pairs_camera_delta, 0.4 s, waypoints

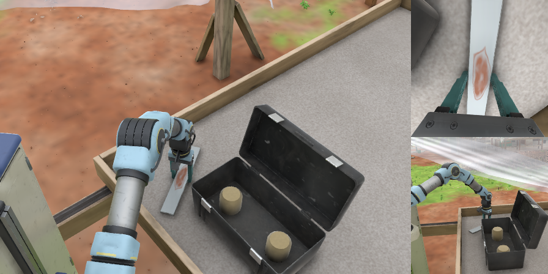R -86 145 1529, -2 70 71, -96 -21 18, 50. Camera 2027, 2 -69 -72

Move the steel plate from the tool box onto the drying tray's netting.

position x=+0 y=+0 z=+0 rotation rx=-0.2 ry=+0.2 rz=-0.2 grip=+30
